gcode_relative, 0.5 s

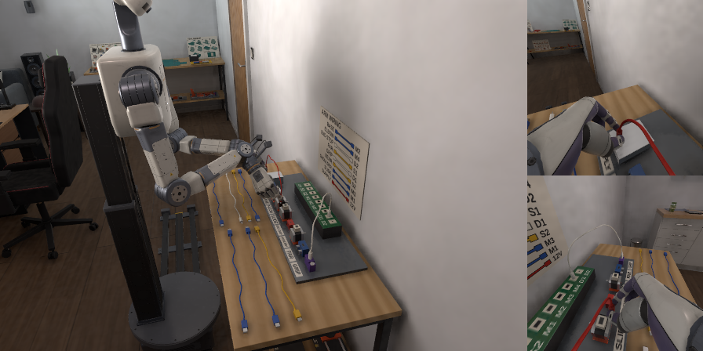R 503 -190 126, 57 -4 -82, -8 -100 0, 1, tips 14 36 124, 16 60 126, 7 44 64, -10 42 56, -22 41 51. L 514 118 99, 57 -6 -82, -10 -100 1, 1, tips 15 -35 124, 16 -58 126, 6 -45 63, -10 -43 56, -22 -42 51. Base. Camera 211 -1308 850, 18 86 -48, 97 -22 -4

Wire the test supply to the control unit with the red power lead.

T1 G91 G1 X0.0 Y0.0 Z0.0 A0.0 B0.0 C0.0 S0.0
T1 M100 (thumb) 1.2 0.1 0.5
T2 G91 G1 X8.2 Y-0.2 Z-10.7 A-1.0 B-0.1 C0.0 S0.0
